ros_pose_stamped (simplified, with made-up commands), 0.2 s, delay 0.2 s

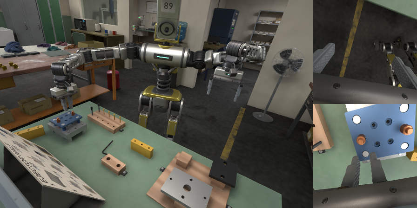R 480 -413 125, -1 1 -100, 96 -28 -1, 20. L 365 340 292, 0 0 -100, -26 -97 0, 110. Base. Camera 1112 176 590, -87 -16 -47, -23 97 9
right_pose: {position: {x: 0.4800, y: -0.4127, z: 0.1248}, orientation: {x: -0.800, y: -0.600, z: 0.002, w: 0.004}}
right_gripper: {position: 0.0203}
left_pose: {position: {x: 0.3655, y: 0.3402, z: 0.2924}, orientation: {x: -0.991, y: 0.131, z: 0.001, w: 0.001}}
left_gripper: {position: 0.1100}
base: {forward: 0.0000, left: 0.0000, turn_left: 0.000}

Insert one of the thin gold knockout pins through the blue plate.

right_pose: {position: {x: 0.4397, y: -0.3766, z: 0.1611}, orientation: {x: -0.785, y: -0.619, z: 0.001, w: 0.003}}
left_pose: {position: {x: 0.3654, y: 0.3403, z: 0.2924}, orientation: {x: -0.991, y: 0.131, z: 0.001, w: 0.001}}
